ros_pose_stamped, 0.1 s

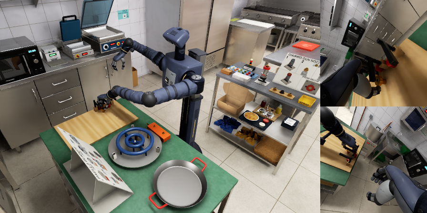R 362 -387 1097, 0 0 -100, 100 0 0, 36, tips 15 22 124, 21 72 125, 4 73 126, -13 73 122, -28 75 110. L 592 -183 920, 37 -1 -93, -32 94 -14, 38, tips 15 -20 125, 23 -74 126, 6 -73 125, -10 -40 66, -21 -39 59. Base. Camera 854 1087 1819, -42 -69 -59, -86 51 2
right_pose: {position: {x: 0.3615, y: -0.3868, z: 1.0970}, orientation: {x: -0.708, y: -0.706, z: -0.001, w: 0.001}}
right_gripper: {position: 0.0359}
right_thumb: {thumb_x: 0.0147, thumb_y: 0.0215, thumb_z: 0.1242}
right_index: {index_x: 0.0212, index_y: 0.0723, index_z: 0.1252}
right_middle: {middle_x: 0.0036, middle_y: 0.0727, middle_z: 0.1255}
right_ring: {ring_x: -0.0129, ring_y: 0.0728, ring_z: 0.1218}
right_little: {little_x: -0.0279, little_y: 0.0746, little_z: 0.1097}
left_pose: {position: {x: 0.5916, y: -0.1831, z: 0.9199}, orientation: {x: -0.172, y: 0.967, z: -0.039, w: 0.183}}
left_gripper: {position: 0.0383}
left_thumb: {thumb_x: 0.0150, thumb_y: -0.0203, thumb_z: 0.1247}
left_index: {index_x: 0.0232, index_y: -0.0737, index_z: 0.1256}
left_middle: {middle_x: 0.0063, middle_y: -0.0735, middle_z: 0.1252}
left_ring: {ring_x: -0.0096, ring_y: -0.0402, ring_z: 0.0657}
left_little: {little_x: -0.0211, little_y: -0.0392, little_z: 0.0595}
base: {forward: 0.0000, left: 0.0000, turn_left: 0.000}

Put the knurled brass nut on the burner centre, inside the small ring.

right_pose: {position: {x: 0.3617, y: -0.3868, z: 1.0970}, orientation: {x: -0.709, y: -0.705, z: -0.001, w: 0.001}}
right_thumb: {thumb_x: 0.0146, thumb_y: 0.0216, thumb_z: 0.1242}
right_index: {index_x: 0.0212, index_y: 0.0717, index_z: 0.1252}
right_little: {little_x: -0.0278, little_y: 0.0748, little_z: 0.1097}
left_pose: {position: {x: 0.5917, y: -0.1834, z: 0.9087}, orientation: {x: -0.172, y: 0.967, z: -0.042, w: 0.183}}
left_gripper: {position: 0.0377}
left_thumb: {thumb_x: 0.0147, thumb_y: -0.0204, thumb_z: 0.1239}
left_index: {index_x: 0.0233, index_y: -0.0736, index_z: 0.1256}
left_middle: {middle_x: 0.0063, middle_y: -0.0730, middle_z: 0.1248}
left_ring: {ring_x: -0.0097, ring_y: -0.0403, ring_z: 0.0663}
left_little: {little_x: -0.0209, little_y: -0.0392, little_z: 0.0602}
